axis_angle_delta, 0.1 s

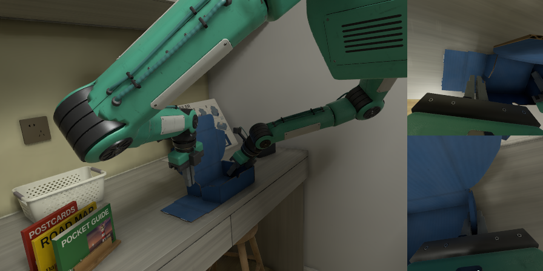R 621 -84 25, 64 14 -76, 21 -98 0, 9. L 547 167 84, 18 -15 -97, 20 -96 18, 5. Base. Camera -140 622 412, 78 -59 -22, -62 -78 -8

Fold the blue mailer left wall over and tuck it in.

right position: 0.1 -0.2 -0.6; rotation: 0.20 -0.97 0.15 1.1; gripper: 0.0
left position: -1.1 4.8 -0.3; rotation: -0.49 0.86 -0.15 6.5; gripper: 0.0
base: 0.0 0.0 0.0
